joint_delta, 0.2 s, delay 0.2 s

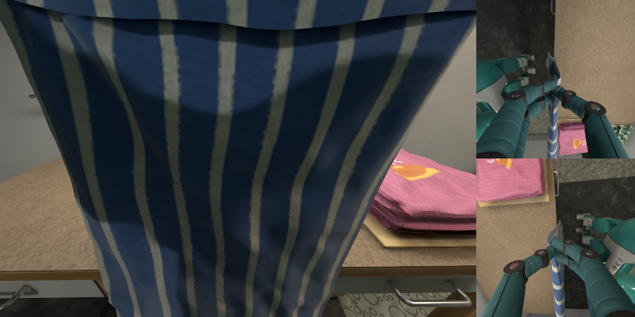R joints 122 74 -82 120 120 -90 -109, 343 -172 1159, 6 0 -100, -100 0 -6, 0, tips 0 -6 144, 12 2 147, -12 7 144. L joints 130 73 -92 120 -58 85 69, 341 161 1161, 7 0 -100, 100 -1 7, 0, tips 0 7 145, 12 -7 146, -12 -6 146. Torso joints 489. Base. Head 0 26. Camera 201 0 1079, 90 0 -43, 0 -100 0

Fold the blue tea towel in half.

R482488470490426546488500t500511494i500487493m500497499 L470486485490423460497500t500485492i500510496m500512495 T498 B500500500
